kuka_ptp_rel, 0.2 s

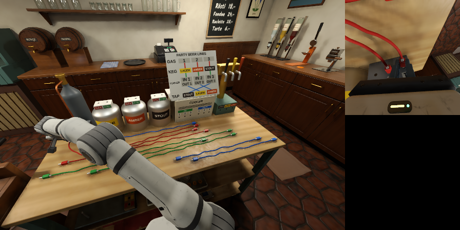R joints -50 54 53 -20 45 62, 626 590 858, 49 20 -85, -4 98 21, 15. Torso joints 350. Base. Camera 8 129 1396, 78 -20 -60, -24 -97 0

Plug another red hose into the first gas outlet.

PTP_REL {A1 0.26, A2 0.80, A3 -1.55, A4 0.40, A5 0.62, A6 -0.69}
GRIP(0.0)
